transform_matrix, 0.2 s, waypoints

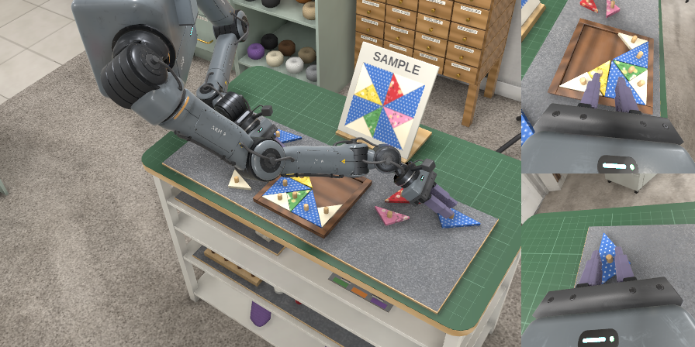R 720 -148 49, 77 -32 -55, -38 -93 1, 27. L 295 -2 82, 69 -39 -61, -50 -87 0, 30. Base. Camera 420 -1189 1217, -12 70 -70, 99 7 -9
right matrix: 0.513 -0.376 0.772 0.720 -0.203 -0.927 -0.316 -0.148 0.834 0.005 -0.551 0.049; gripper: 0.027
left matrix: 0.528 -0.500 0.686 0.295 -0.308 -0.866 -0.394 -0.002 0.792 -0.003 -0.611 0.082; gripper: 0.030
base: 0.000 0.000 0.000

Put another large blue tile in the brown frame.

right matrix: 0.513 -0.375 0.772 0.728 -0.204 -0.927 -0.314 -0.152 0.834 0.004 -0.552 0.039; gripper: 0.000
left matrix: 0.414 -0.707 0.574 0.200 -0.415 -0.707 -0.572 0.009 0.810 -0.001 -0.586 0.085
